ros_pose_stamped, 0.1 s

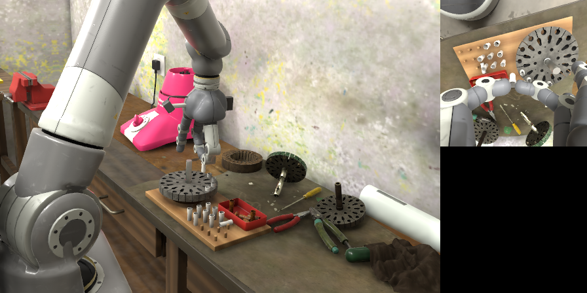R 458 365 149, -1 0 -100, 10 100 -1, 5, tips 0 -16 158, 30 99 174, 0 12 161, -30 101 174. Camera -4 -672 611, 41 84 -35, 91 -42 5
pose: {position: {x: 0.4576, y: 0.3646, z: 0.1489}, orientation: {x: -0.049, y: -0.999, z: 0.002, w: 0.003}}
gripper: {position: 0.0050}
thumb: {thumb_x: 0.0000, thumb_y: -0.0163, thumb_z: 0.1584}
index: {index_x: 0.0303, index_y: 0.0993, index_z: 0.1743}
middle: {middle_x: 0.0000, middle_y: 0.0120, middle_z: 0.1606}
ring: {ring_x: -0.0303, ring_y: 0.1010, ring_z: 0.1740}

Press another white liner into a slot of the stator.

pose: {position: {x: 0.4727, y: 0.4002, z: 0.1467}, orientation: {x: -0.248, y: -0.969, z: -0.002, w: 0.002}}
gripper: {position: 0.0000}
thumb: {thumb_x: 0.0000, thumb_y: -0.0106, thumb_z: 0.1554}
index: {index_x: 0.0303, index_y: 0.0953, index_z: 0.1763}
middle: {middle_x: 0.0000, middle_y: 0.0043, middle_z: 0.1561}
ring: {ring_x: -0.0303, ring_y: 0.0990, ring_z: 0.1750}
